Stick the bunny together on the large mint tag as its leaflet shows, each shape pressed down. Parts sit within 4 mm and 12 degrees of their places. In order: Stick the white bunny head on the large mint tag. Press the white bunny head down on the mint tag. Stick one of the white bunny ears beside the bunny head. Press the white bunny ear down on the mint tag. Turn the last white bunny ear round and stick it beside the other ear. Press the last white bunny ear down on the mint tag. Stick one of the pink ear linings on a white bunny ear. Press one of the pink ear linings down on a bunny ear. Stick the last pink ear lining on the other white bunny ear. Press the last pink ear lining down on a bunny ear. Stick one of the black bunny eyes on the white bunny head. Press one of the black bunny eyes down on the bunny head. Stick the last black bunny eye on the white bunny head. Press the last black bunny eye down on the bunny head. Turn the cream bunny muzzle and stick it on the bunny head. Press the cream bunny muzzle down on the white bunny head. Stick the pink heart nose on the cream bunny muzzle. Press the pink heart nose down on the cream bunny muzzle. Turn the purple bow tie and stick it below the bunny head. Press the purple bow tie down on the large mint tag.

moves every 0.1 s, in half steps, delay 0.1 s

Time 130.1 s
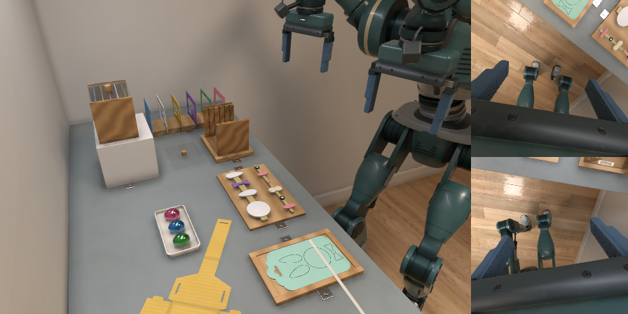C532 R546567478500600500429499571110e550506552 L577568398500600500430500571110e650529391

hold
B503499495
B510495483
B519489466
B527484451
B534480439
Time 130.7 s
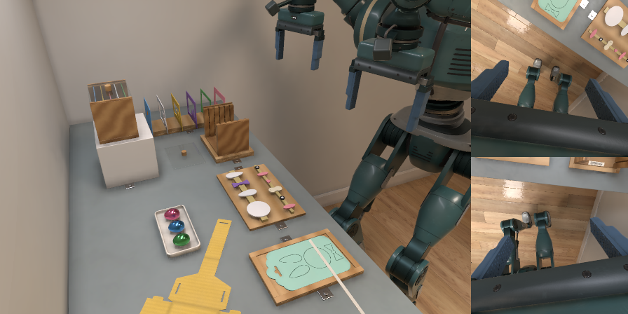C532 R539566483499600500434499575110e549506556 L565568402500600501434500575110e641529390

B537478432
B538478431
B536479434
B532481442
B525485454
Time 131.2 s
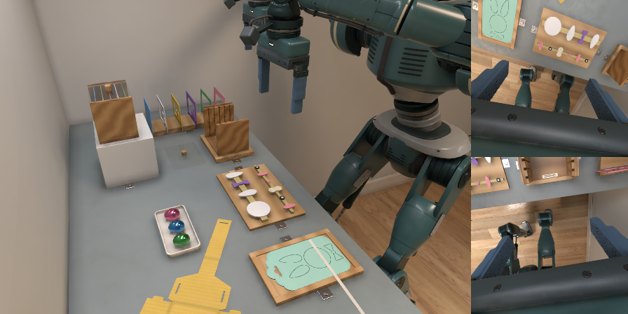C532 R517567506500600500452500588110e543506577 L524569421501600500453500588110e593529393

B517490469
B507496486
hold
hold
L505522492500500500460 B501500499
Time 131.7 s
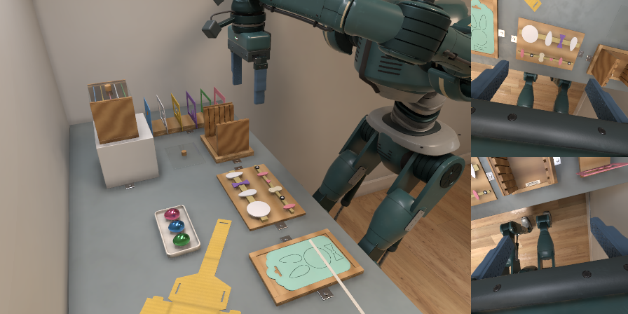C532 R510567518500600500461500592110e542506586 L508569433501600500462500592110e573529398

L503550486500500500460
L508574479500500500460
L512584474
L514594470
L511602469
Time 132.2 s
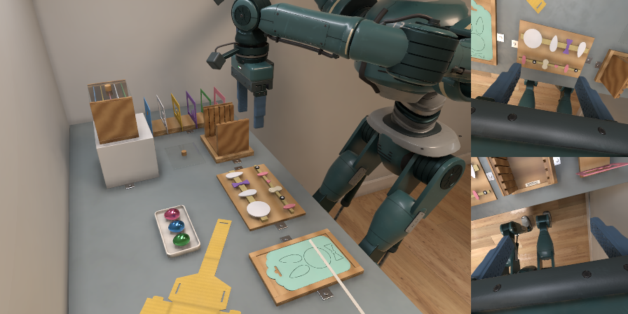C532 R510566518500600500461500592110e542506586 L511584428500600500462500592073e575535392

L511606469
L512604471
L512600474
L509592477
L505578482499498503500e508532490
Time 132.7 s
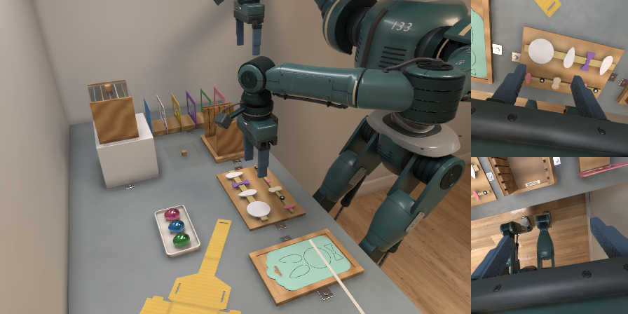C532 R510567518500600500461500592110e542506586 L514612420501600500462500592065e579549385

L504558488e506520494
L503532493500500500500
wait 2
L500500500
L500502500
L502516496
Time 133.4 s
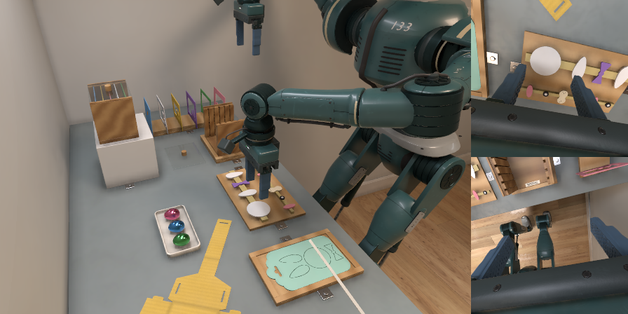C532 R510567518500600500461500592110e542506586 L515622418500600500461500592065e580554384

L506530494
L506540494
L505540497
L503538498
L501532497
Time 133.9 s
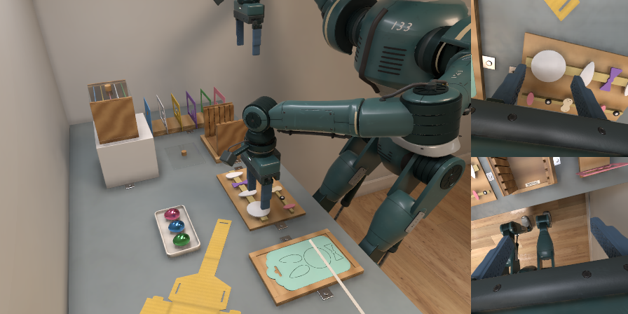C532 R510567518500600500461499592110e542506586 L516630417500600500461500592065e581558383

L502526499
L500520500
L500516500
L500512500
hold
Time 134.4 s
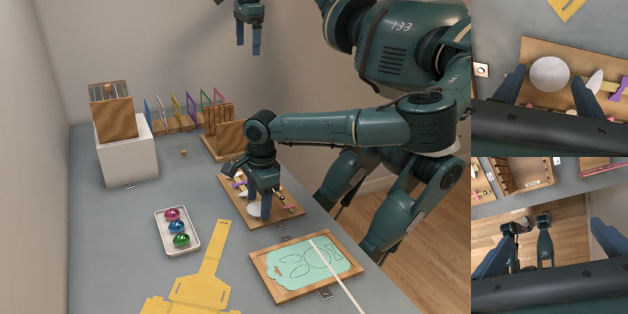C532 R510567518500600500461499592110e542506586 L516637417500600500461500592065e581561384

hold
hold
L500498500500500500487
hold
L500500500
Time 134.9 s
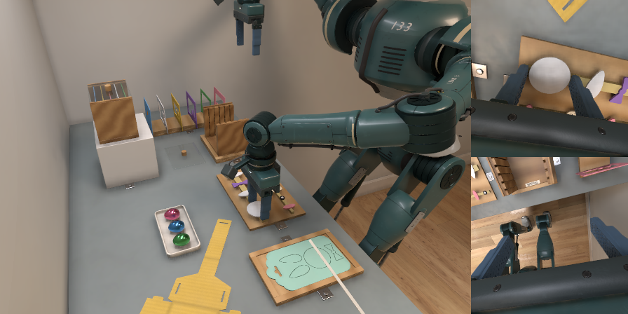C532 R510567518500600500461500592110e542506586 L516637417500600500462500592057e581561384

hold
L500490500
L501474497
L512464485
L531468464
L550478440
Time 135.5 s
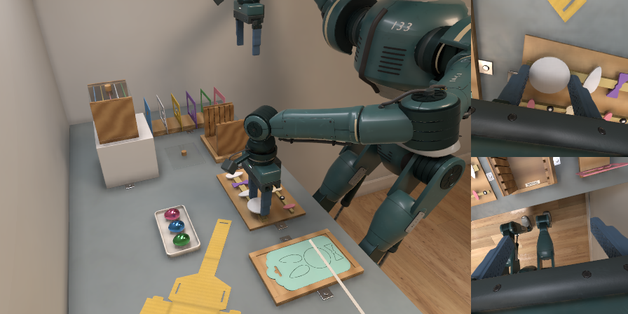C532 R510567518500600500461500592110e542506586 L517633416500600500462500592056e582559382

L562490423
L569498414
L570502413
L570504416e581490463
L564510422
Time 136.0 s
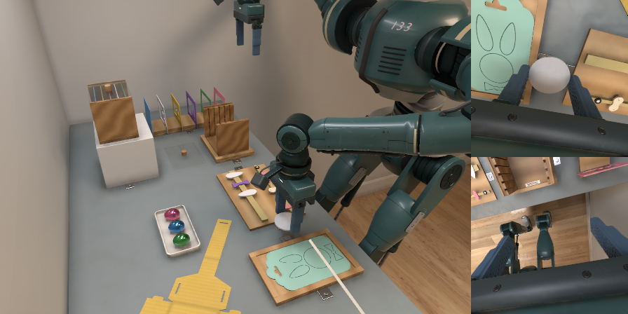C532 R510567518500600500461500592110e542506586 L533630396500600500461500592056e601557370

L552516436
L537526453
L522526472
L510516486
hold
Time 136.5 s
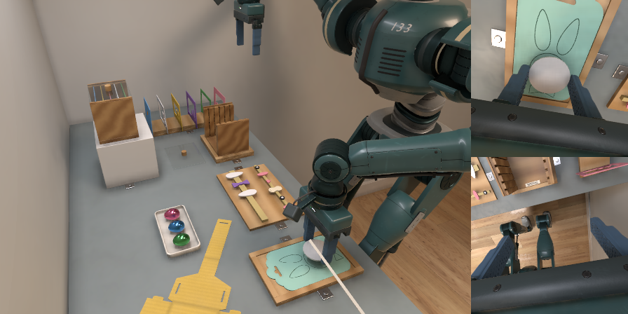C532 R510566518500600500461500592110e542507586 L545635381500600500462500592056e615557365

hold
hold
L497508502
L498514504
L499516503
L498512501
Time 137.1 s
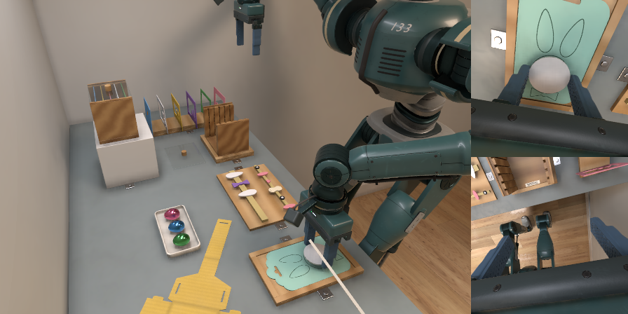C532 R510567518500600500461500592110e542507586 L545637381500600500461500592056e615558365

L500510500
L500506500
hold
hold
L500502500500498500510
L500502500500498500506
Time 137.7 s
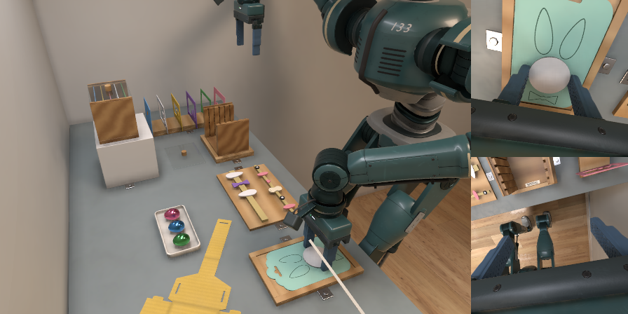C532 R510567518500600500461500592110e542507586 L545639381500600500462500592056e614559365

hold
hold
L499496498
L499490498
L500488500
hold
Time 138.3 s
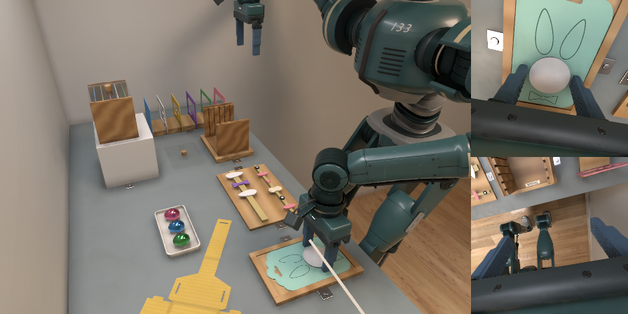C532 R510567518500600500461499592110e542507586 L545638381500600500461500592062e615559365

hold
hold
L500500500500502500468
hold
hold
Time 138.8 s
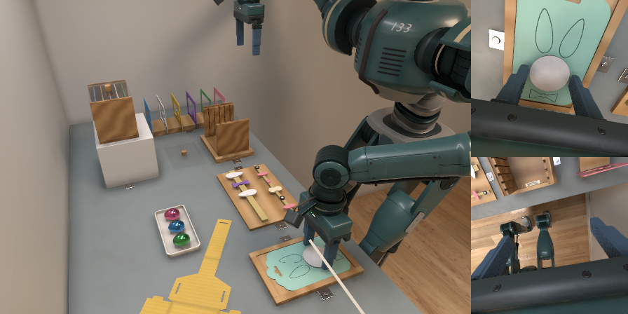C532 R510567518500600500461500592110e542507586 L545637381500600500461500592054e615558365

hold
hold
hold
L500504500
L500508500
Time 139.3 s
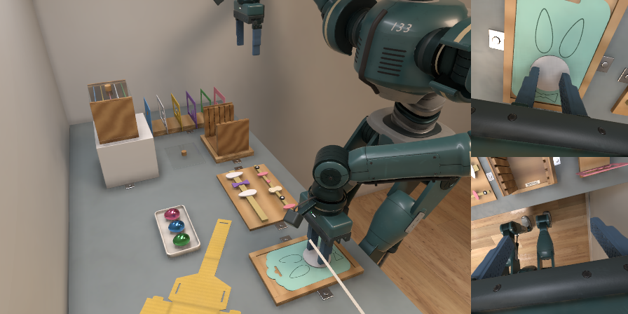C532 R510567518500600500461500592110e542507586 L545637381500600500461500592030e615558365

L500510500
L500510500
hold
hold
L500502500
L502488499
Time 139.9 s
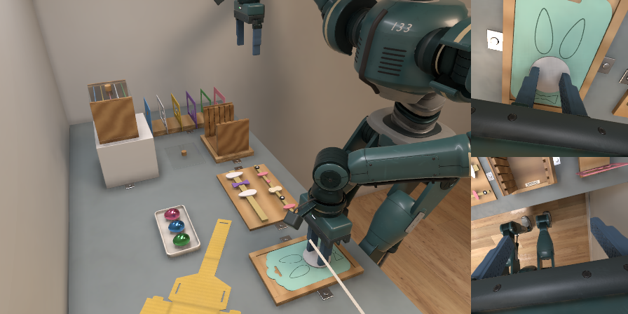C532 R510566518500600500461500592110e542507586 L545638381500600500461500592030e615559365

L502482499
L500486500
hold
hold
L491484513
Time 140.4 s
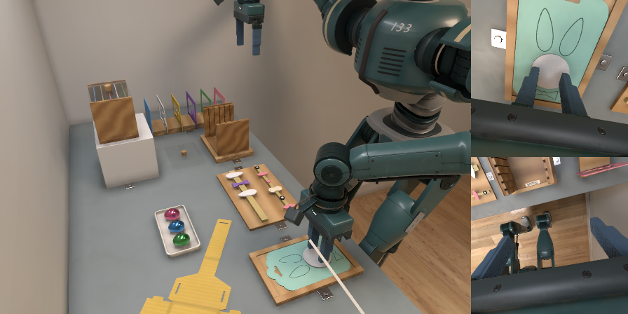C532 R510567518500600500461500592110e542507586 L545636381500600500461500592030e615558365

L479468527
L463470550
L451480564
L442492577500498500500e429492526
L436496586
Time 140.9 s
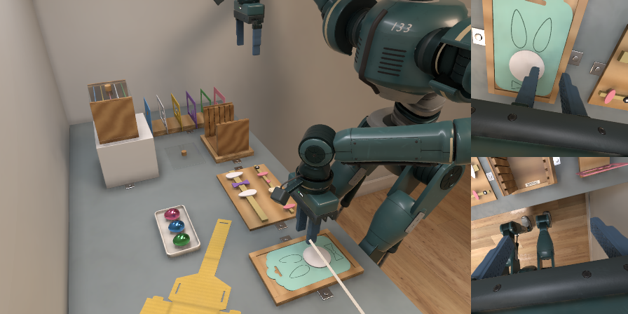C532 R510566518500600500461499592110e542507586 L538630391500600500462500592030e608557367

L435500588
L435502588
L435500588
L435498588
L440500581
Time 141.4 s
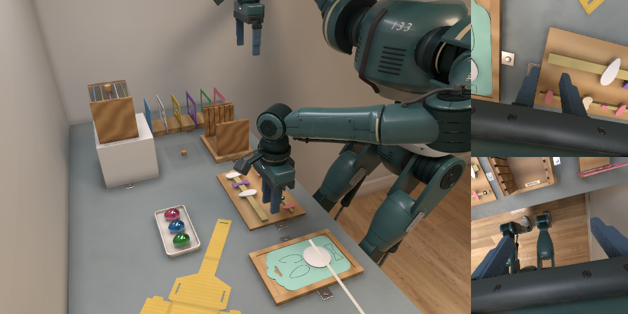C532 R510567518500600501461499592110e542506586 L523630411500600500461500592030e586557379

L448504571
L458510557
L467514542
L481510522
L493504507
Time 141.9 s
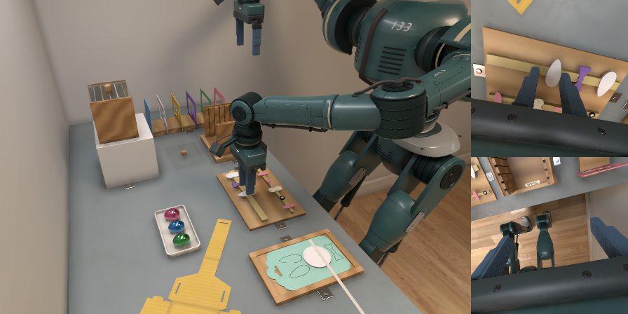C532 R510567518500600501461499592110e542506586 L509631430500600500461500592030e572560394

hold
hold
L502510499
L502518499
L502522499500502500500
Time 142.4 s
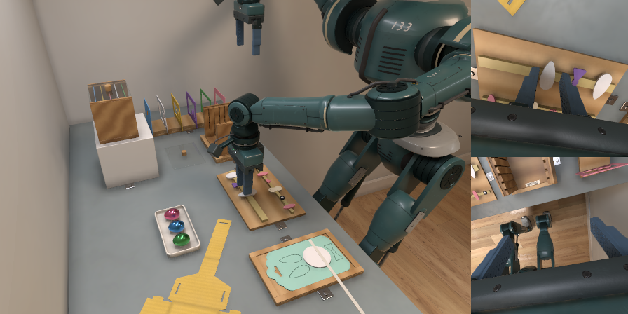C532 R510567518500600500461499592110e542506586 L507633432500600500461500592030e571561395

L500518500
L500512500
L500508500
hold
hold
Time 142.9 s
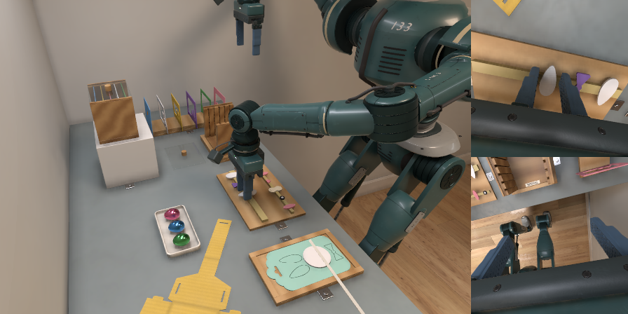C532 R510567518500600500461500592110e542506586 L508637432500600500461500592030e571563395

hold
L500500500500500500487
hold
hold
hold
L501490497
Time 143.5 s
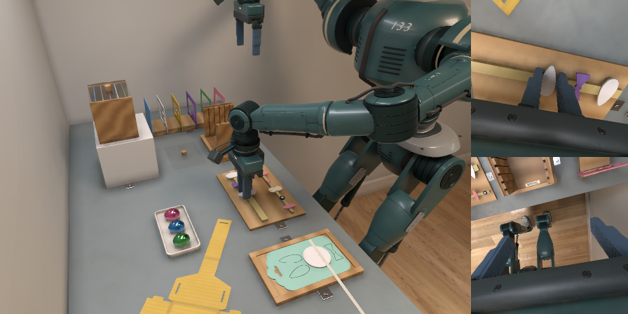C532 R510567518500600500461500592110e542506586 L508637432500600500462500592021e571563395

L501476497
L506466484500498500500
L516466462500494500500
L526476436500492500500
L535490417502492499500
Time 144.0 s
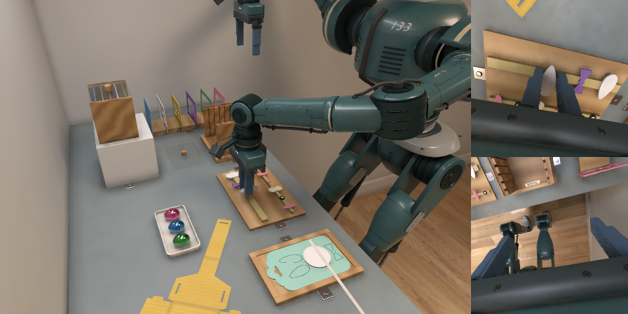C532 R510567518500600500461500592110e542506586 L509632429499600500461500592021e574560391

L540498406502492499500
L541500401500492500500e561492447
L541500401500492500500e560488453
L541502401499492498500
L541502401499492498500
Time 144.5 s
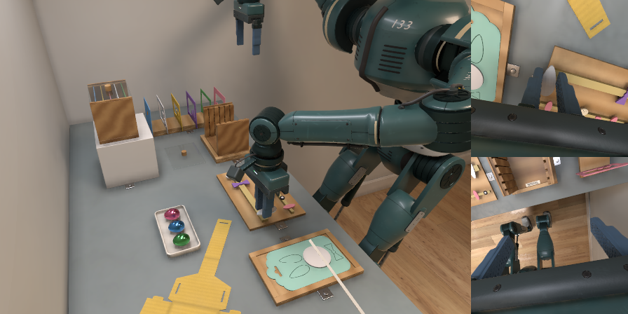C532 R510566518500600500461500592110e542506586 L519630403499600501453499588021e588557377

L540500399500490500500
L539504404500490500500
L535508414500492500500
L530516431
L522526448499496498500
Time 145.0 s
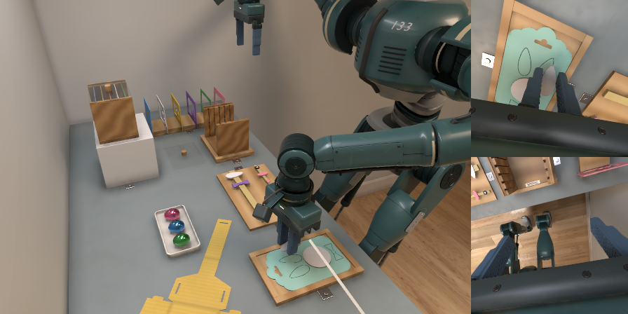C532 R510566518500600500461500592110e542506586 L530631378500600501446499584021e603557369

L514526470
L506512487498498501500
L501502497
hold
hold
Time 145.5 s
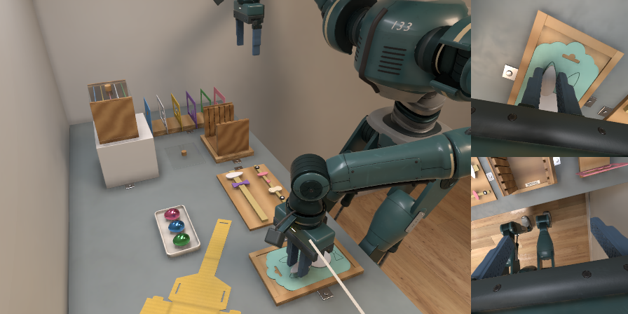C532 R510567518500600500461500592110e542506586 L533635370499600500444500583021e606559368

hold
L500508500
L500516500500498500500
L500518500
L498514501
L500508500
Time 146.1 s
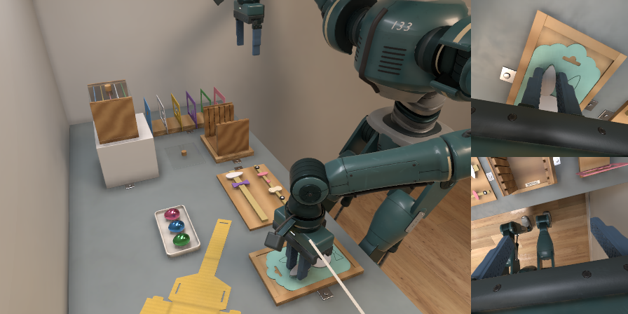C532 R510567518500600500461499592110e542506586 L533638370500600500444500583021e605560369

L500506500
hold
hold
L500500500502500499510
L500500500502500499506
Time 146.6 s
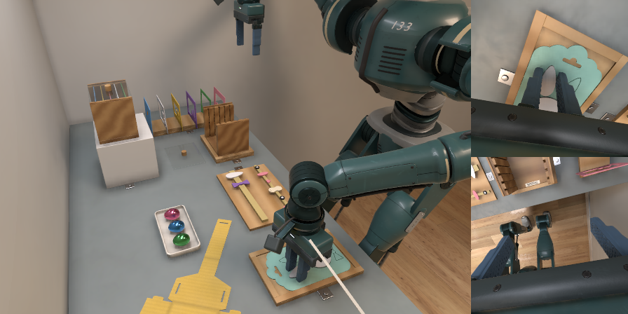C532 R510567518500600500461499592110e542506586 L533639371499600500444500583021e605561369

L500500500500500500500
hold
hold
L500494500
L500490500
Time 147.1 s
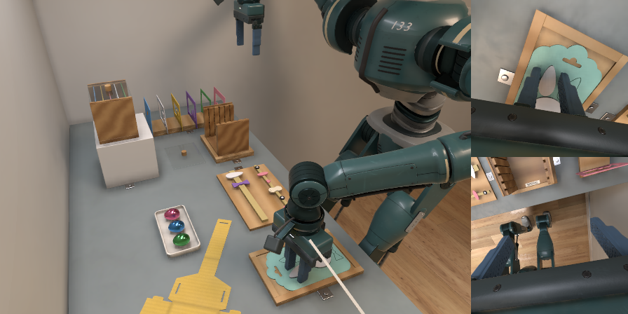C532 R510567518500600500461499592110e542506586 L533639371500600500444500583027e605561369

L500492500
hold
hold
L500500500500500500480
hold
hold
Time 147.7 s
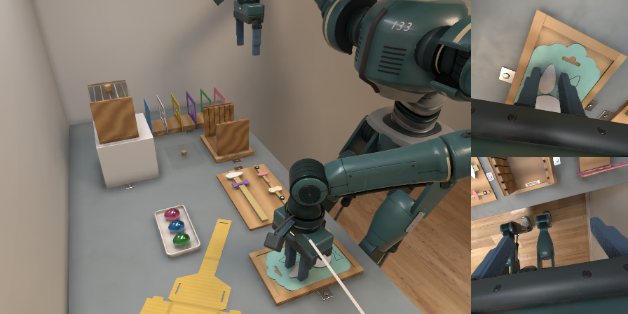C532 R510567518500600500461500592110e542506586 L533637371500600500444500583026e605560369

hold
hold
hold
hold
L507502503
L511504507
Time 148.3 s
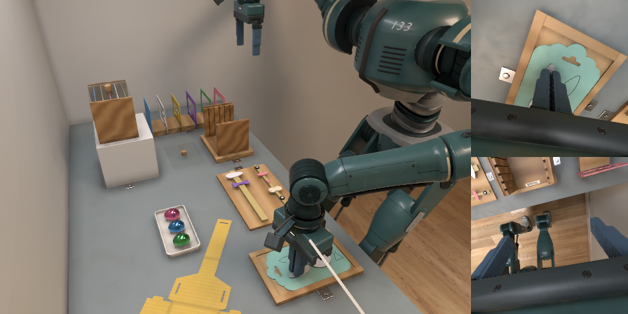C532 R510567518500600500461500592110e542506586 L533637371500600500444500583003e605560369

L510510505
L504512502
L501510502
L501508502
L501496502
L501486502
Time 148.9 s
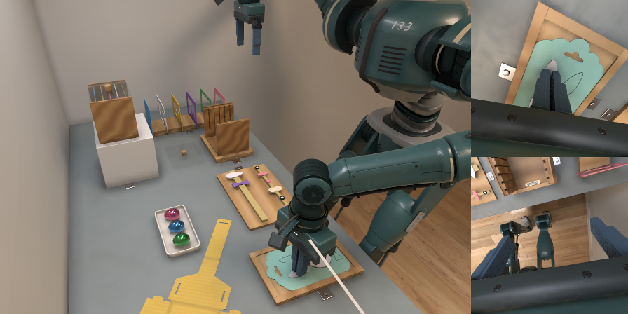C532 R510566518500600500461500592110e542506586 L535638372499600500444500583003e606560368

L500484500
hold
hold
hold
L499484503500500500527
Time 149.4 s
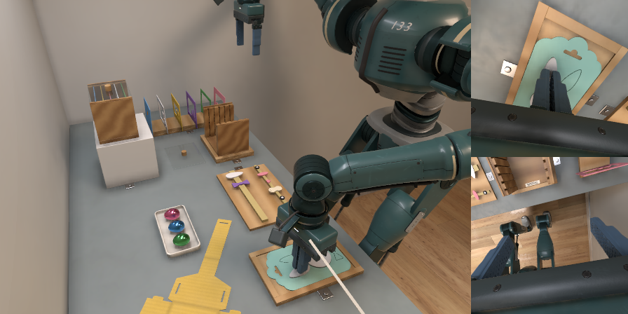C532 R510567518500600500461500592110e542506586 L535636372500600500444500583003e607560368

L496470509
L488468529500502500500
L479478553500506500500e477486508
L470486576500506500500e462488515
L466494588500506500500
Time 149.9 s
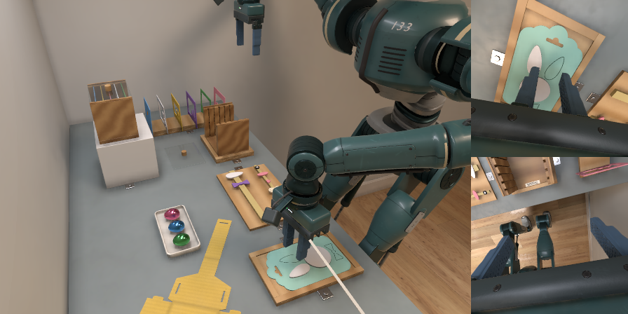C532 R510567518500600501461499592110e542506586 L531630380500600500446500584030e605557368

L464500596500506500500
L463502599500506500500
L461500600500508500500
L462500597500508500500
L462500597500506500500
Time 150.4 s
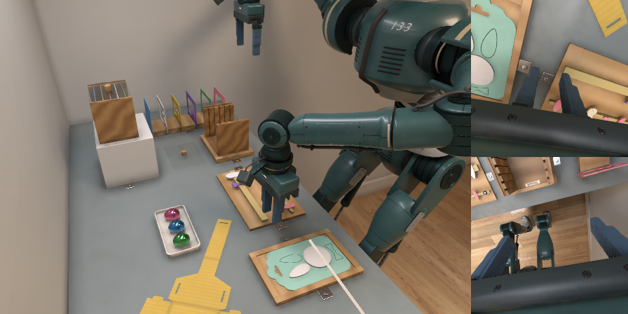C532 R510567518500600501461499592110e542506586 L522630405500600500451500587030e591557376

L463500599500506500500
L461500600501508502500
L460500598501508502500
L462500597500506500500e443498567
L464500596500506500500
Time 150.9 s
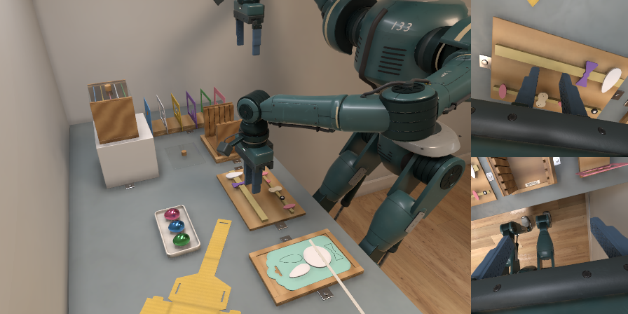C532 R510566518500600501461499592110e542506586 L512630431500600500457500590030e575559389

L467500590500506500500
L469506579500506500500
L476510563501504502500
L482514547
L490510525501502502500
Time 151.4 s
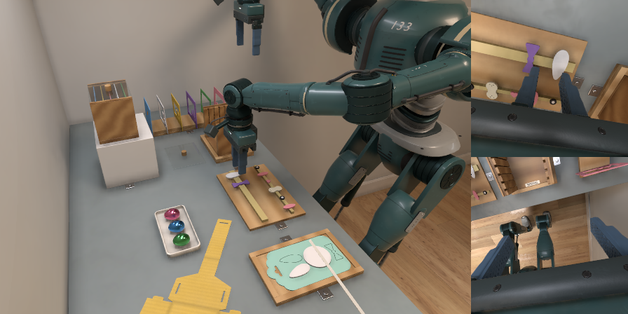C532 R510567518500600501461499592110e542506586 L504631452500600500461500592030e563560407

hold
hold
hold
L499510498
L501518497
